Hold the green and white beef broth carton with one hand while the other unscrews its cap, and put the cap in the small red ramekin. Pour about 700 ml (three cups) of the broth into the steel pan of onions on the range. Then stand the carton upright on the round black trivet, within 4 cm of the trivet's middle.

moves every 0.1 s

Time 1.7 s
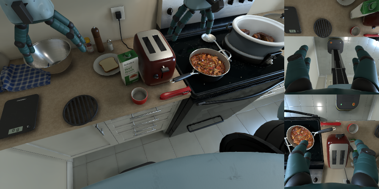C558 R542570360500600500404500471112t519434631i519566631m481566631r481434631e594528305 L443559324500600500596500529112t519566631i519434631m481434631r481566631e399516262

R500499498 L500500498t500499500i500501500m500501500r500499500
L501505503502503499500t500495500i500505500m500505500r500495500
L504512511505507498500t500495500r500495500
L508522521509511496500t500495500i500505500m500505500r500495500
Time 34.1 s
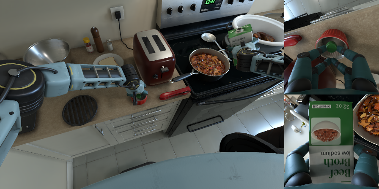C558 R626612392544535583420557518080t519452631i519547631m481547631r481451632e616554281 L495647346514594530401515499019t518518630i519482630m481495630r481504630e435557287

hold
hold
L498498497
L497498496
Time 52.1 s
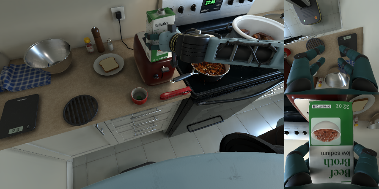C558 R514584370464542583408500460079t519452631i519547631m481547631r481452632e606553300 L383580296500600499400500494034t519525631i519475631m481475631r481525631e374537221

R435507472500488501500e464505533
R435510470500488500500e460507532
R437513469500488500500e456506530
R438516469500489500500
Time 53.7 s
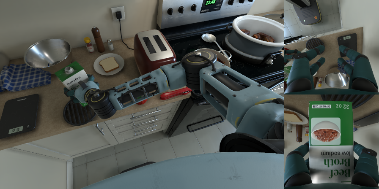C558 R432616332434542562431500427079t519452631i519547631m481547631r481452632e540576316 L383580296500600500400500494034t519525631i519475631m481475631r481525631e375537221

R457532483e454517475
R468531488e465515477
R483529493e478513482
R494526497
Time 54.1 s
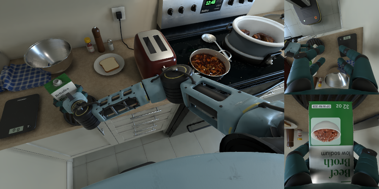C558 R419627327434542562432500427079t519452631i519547631m481547631r481452632e527581309 L383580296500600500400500494034t519525631i519475631m481475631r481525631e375537221

R501517499
hold
hold
hold
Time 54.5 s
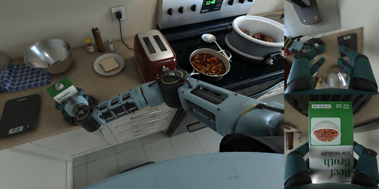C558 R418632327434542562432500427079t519452631i519547631m481547631r481452632e526583307 L383580296500600500400500495034t519525631i519475631m481475631r481525631e375537221

hold
hold
hold
hold
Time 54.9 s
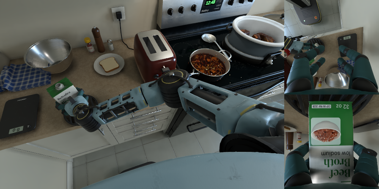C558 R418632327434542562432500427079t519452631i519547631m481547631r481452632e526583307 L383580296500600500400500494034t519525631i519475631m481475631r481525631e375537221

R503499500
R504499501
hold
hold
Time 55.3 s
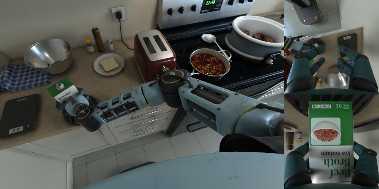C558 R419632328434542562432500427079t519452631i519547631m481547631r481452632e527583307 L383580296500600500400500495034t519525631i519475631m481475631r481525631e375537221

hold
hold
hold
R501500499
